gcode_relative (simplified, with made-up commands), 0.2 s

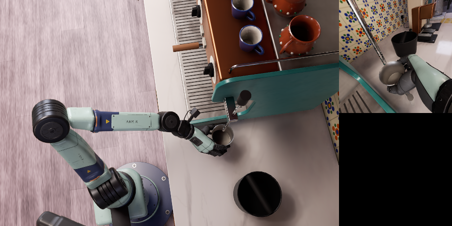R 127 -453 96, 21 -74 -64, -96 -27 0, 69, tips 14 10 125, 20 94 126, 4 94 125, -13 90 122, -28 92 108. Camera -90 -236 1296, 28 -4 -96, -19 -98 -2

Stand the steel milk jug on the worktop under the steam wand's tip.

G91 G1 X0.1 Y-0.2 Z-2.3 A0.0 B0.0 C0.0 S53.9
